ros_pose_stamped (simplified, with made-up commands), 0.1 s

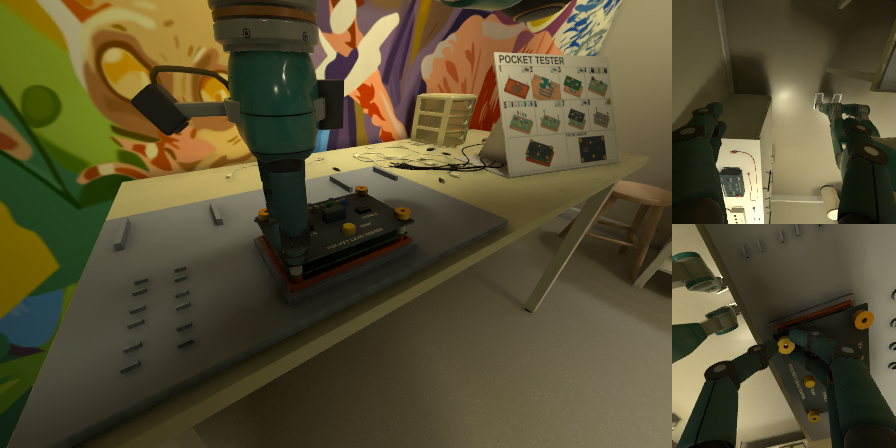R 354 -107 75, 3 -1 -100, 96 -28 3, 10, tips 0 -14 145, 12 13 146, -12 12 146. L 338 506 386, 0 0 -100, 0 -100 0, 126, tips 0 75 145, 12 -74 147, -12 -74 147. Base. Head -31 31. Camera 174 -47 206, 73 -44 -51, -52 -86 0
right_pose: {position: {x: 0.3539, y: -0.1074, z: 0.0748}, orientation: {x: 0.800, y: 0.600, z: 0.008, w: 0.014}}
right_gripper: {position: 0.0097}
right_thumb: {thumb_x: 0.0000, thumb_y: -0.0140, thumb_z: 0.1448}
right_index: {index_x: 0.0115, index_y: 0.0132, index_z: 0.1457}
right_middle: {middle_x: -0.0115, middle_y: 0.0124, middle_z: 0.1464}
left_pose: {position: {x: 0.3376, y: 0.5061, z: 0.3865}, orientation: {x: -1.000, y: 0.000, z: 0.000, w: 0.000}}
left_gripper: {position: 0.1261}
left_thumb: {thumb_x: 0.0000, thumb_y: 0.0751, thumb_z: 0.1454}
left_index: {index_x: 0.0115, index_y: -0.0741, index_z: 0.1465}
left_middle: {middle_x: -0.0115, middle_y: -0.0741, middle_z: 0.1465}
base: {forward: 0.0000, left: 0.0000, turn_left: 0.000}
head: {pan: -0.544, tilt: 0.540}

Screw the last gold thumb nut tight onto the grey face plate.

right_pose: {position: {x: 0.3543, y: -0.1067, z: 0.0748}, orientation: {x: 0.926, y: 0.377, z: 0.005, w: 0.016}}
right_gripper: {position: 0.0000}
right_thumb: {thumb_x: 0.0000, thumb_y: -0.0041, thumb_z: 0.1408}
right_index: {index_x: 0.0115, index_y: 0.0071, index_z: 0.1437}
right_middle: {middle_x: -0.0115, middle_y: 0.0051, middle_z: 0.1439}
left_pose: {position: {x: 0.3377, y: 0.5062, z: 0.3863}, orientation: {x: -1.000, y: 0.000, z: 0.000, w: 0.000}}
base: {forward: 0.0000, left: -0.0001, turn_left: 0.000}
head: {pan: -0.542, tilt: 0.540}
